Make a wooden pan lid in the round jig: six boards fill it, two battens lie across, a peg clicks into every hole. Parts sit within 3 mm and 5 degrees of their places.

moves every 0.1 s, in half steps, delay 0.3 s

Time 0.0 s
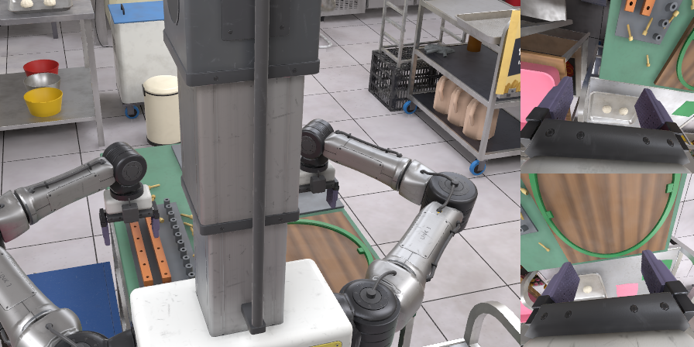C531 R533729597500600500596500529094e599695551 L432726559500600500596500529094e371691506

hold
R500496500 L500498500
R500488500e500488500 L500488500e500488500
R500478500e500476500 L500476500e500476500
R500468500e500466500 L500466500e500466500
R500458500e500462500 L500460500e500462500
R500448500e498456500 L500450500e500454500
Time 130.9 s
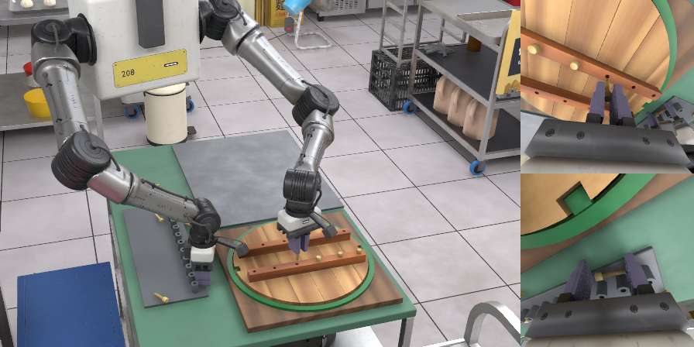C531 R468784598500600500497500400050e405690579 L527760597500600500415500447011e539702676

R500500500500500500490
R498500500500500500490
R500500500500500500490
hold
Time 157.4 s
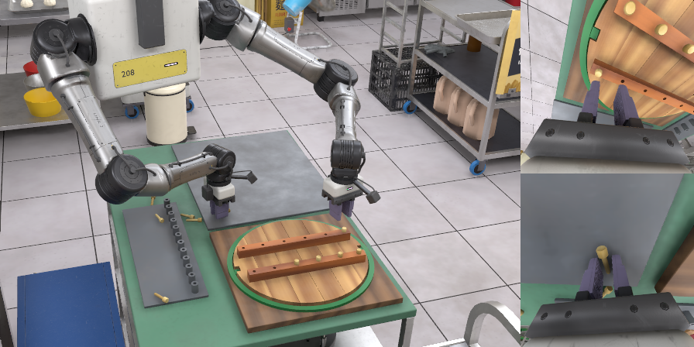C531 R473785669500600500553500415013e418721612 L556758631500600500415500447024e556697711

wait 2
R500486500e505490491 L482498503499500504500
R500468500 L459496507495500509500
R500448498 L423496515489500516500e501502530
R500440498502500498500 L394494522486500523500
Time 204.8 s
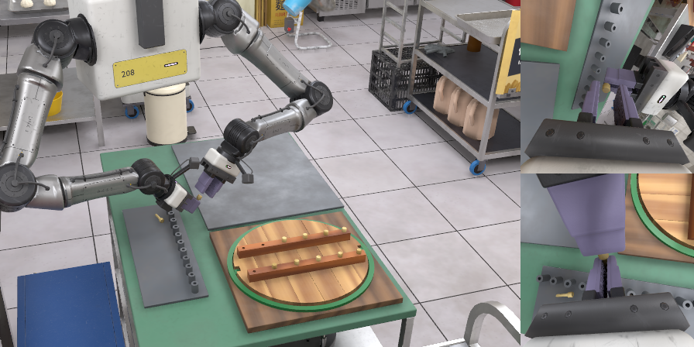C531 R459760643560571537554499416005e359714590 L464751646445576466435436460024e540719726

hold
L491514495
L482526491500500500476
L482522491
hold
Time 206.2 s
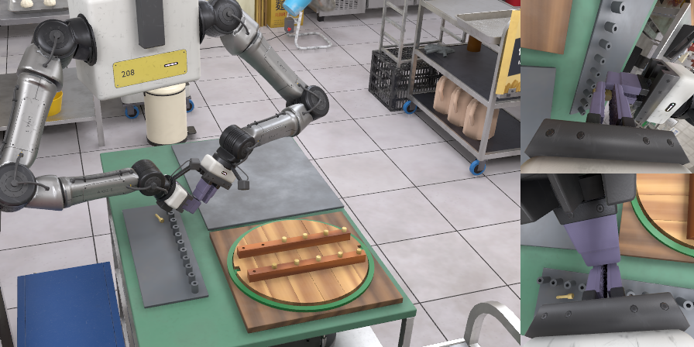C531 R459760643560571537553500415005e359714590 L462755645445576466435436460011e537722725

hold
hold
hold
R493492495 L502494502
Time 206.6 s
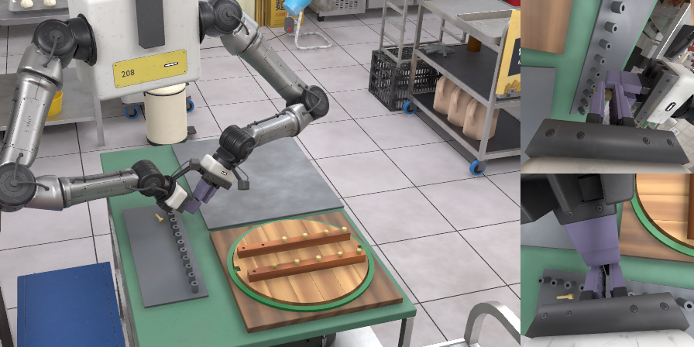C531 R459760643560570538553500415014e359714590 L462755645445576466435436460011e537722725

R480476487 L509486507
R475472484 L511484506
R482480489 L509490505
R490490500503504504500 L514496498504500497500
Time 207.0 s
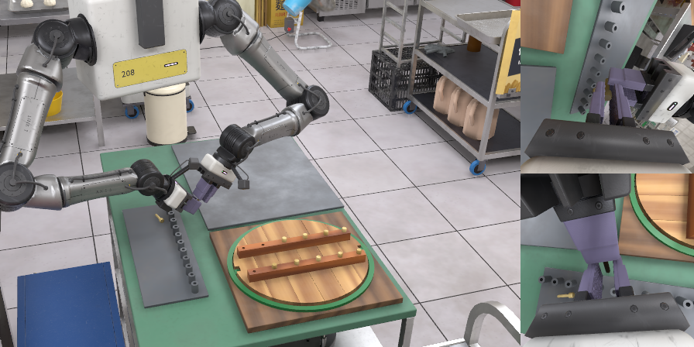C531 R458759642560570538553500415019e359714589 L462755645445577466435436460011e538722725

R492498514508514511500 L524500486507500491500
R487506531516528522500 L547506465513500482500
R478512550527546536500 L574510445519500468500
R471516566534562545500 L596510431523500459500
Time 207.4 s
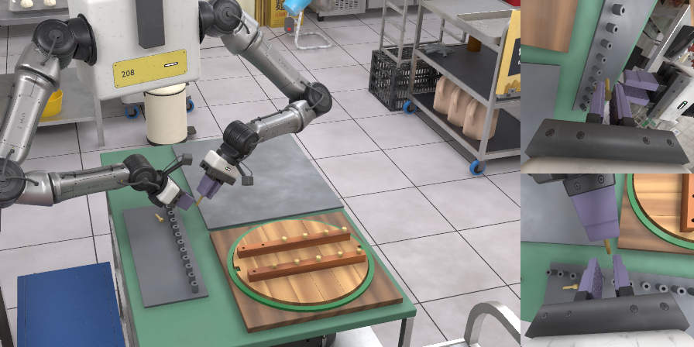C531 R454755641559571537551503414019e354710588 L465753645447578467434437459011e540720726

R467518577535574551500 L605510425527500457500
R465518579533580551500 L605510427529500456500e510462403
R465516579531582549500 L603508427527500457500e504460404
R465516579528586546500 L589510438522500462500
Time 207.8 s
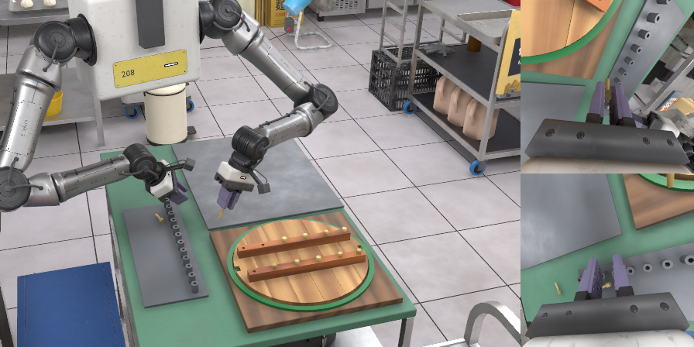C531 R449758653551580532511531406019e353721598 L482755633467592480422462451011e543716712

R465518579526588544500e492556631 L562518457516500473500
R463518581522590543500e490544640 L535522478509500484500
R463518579517592542500e487532648 L513518492
R463516579515594538500e482520653 L502510498
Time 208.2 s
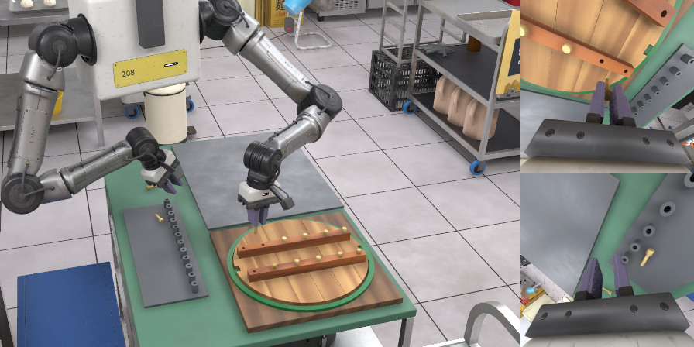C531 R441762670538590523442542430019e352737622 L502757618495600497415495447011e543709693

R463516581510594535500e480504656
R463516579506596533500e478488654
R465514579502596532500e477472650 L500500500
R465518577499592529500e479462638
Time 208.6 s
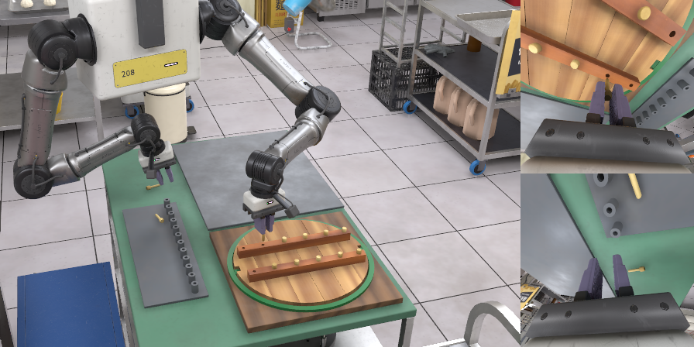C531 R433765687523596514403524491019e348744654 L505760616500600500415500447011e542708689

R468524571494586523500e480458619
R475534553493568517500e484460594
R484540535495546509500e486462573
R491536518497524505500e492474546
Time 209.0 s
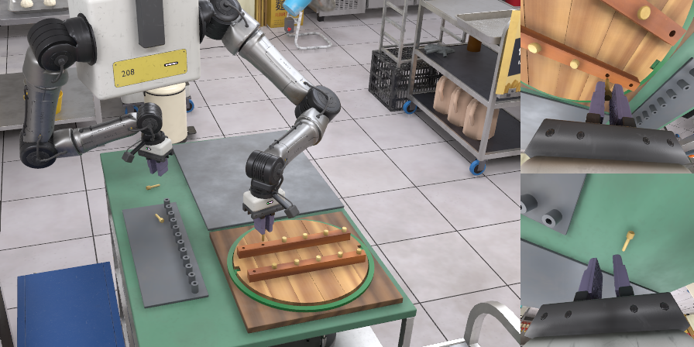C531 R426769704506600505418502558019e344739686 L505760617500600500415500447011e542708689

R495522507e497488519
hold
hold
R502500500
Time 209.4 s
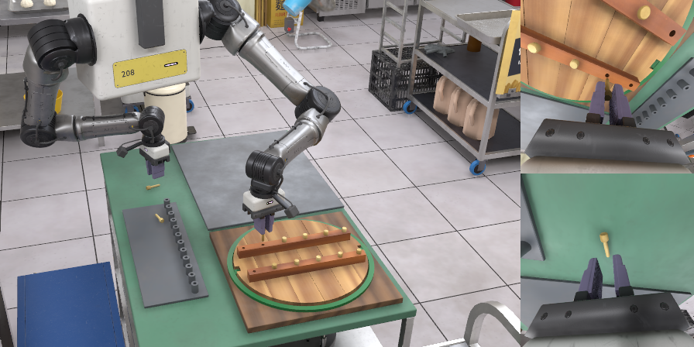C531 R422777711500600500439500579019e341732703 L505760617500600500415500447011e542708689

hold
hold
R500512500500502500500 L500506500
R500524500500504500500 L500512500
R500530500 L498518500
